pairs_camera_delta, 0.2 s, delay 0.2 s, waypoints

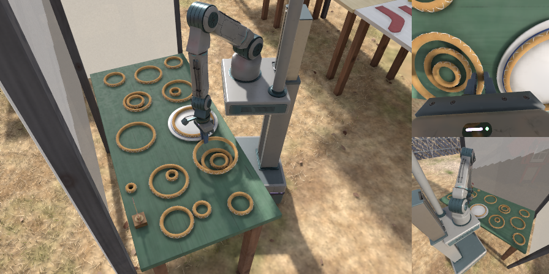R -5 12 1531, 6 74 67, -48 -57 67, 16. Base. Camera 1207, 0 -66 -75

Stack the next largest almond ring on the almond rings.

position x=-29 y=-59 z=+26 rotation rx=+0.4 ry=-0.4 rz=+0.1 grip=-4 | base forward=+0 left=+0 turn_left=+0.0
